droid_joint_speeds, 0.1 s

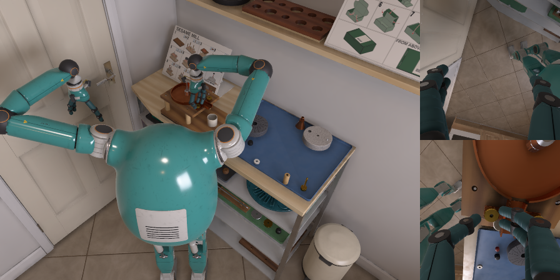R joints 114 54 -91 104 -70 79 -81, 431 -94 158, 0 0 -100, 88 -48 0, 28, tips 0 -23 145, 12 22 146, -12 22 146. L joints 80 121 -50 131 -57 94 -74, 251 378 239, 0 -1 -100, -35 -94 1, 126, tips 0 75 145, 12 -74 147, -12 -74 147. Torso joints 480. Base. Camera -797 -186 1198, 69 2 -73, 2 -100 0

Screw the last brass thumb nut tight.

[-0.20, 0.00, 0.29, 0.02, -0.12, 0.18, -1.99, 0.78, 0.000, 0.000, 0.000, 0.000, 0.000, 0.000, 0.000, 0.000, 0.000, 0.00, 0.00, 0.00, 0.00, 0.00, 0.00, 0.00, 0.00, 0.000, 0.000, 0.000, 0.000, 0.000, 0.000, 0.000, 0.000, 0.000, 0.000, 0.000, 0.000, 0.00]
